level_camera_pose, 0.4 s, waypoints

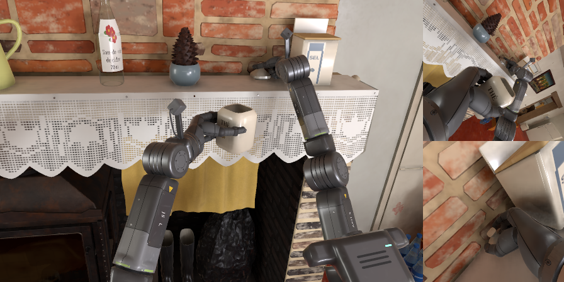R 184 265 1161, -68 28 68, 71 0 71, 29, tips 15 16 125, 15 77 125, 6 43 75, -10 40 66, -22 39 60. L 61 313 743, 92 3 40, 40 -1 -92, 72, tips 15 -5 125, 21 -92 126, 4 -92 126, -12 -92 122, -27 -88 110. Camera 1968, 2 44 90, 100 -4 0
R546566540432528568571500571029t500500500i500500500m500500500r500500500l500500500 L515578436592503540540499408072t500500500i500500500m500500500r500500500l500500500

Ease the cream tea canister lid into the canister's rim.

R546566540432527568571500570028r501500500 L516578436592503540540499408057t501462494i499524499m500514499r501506500
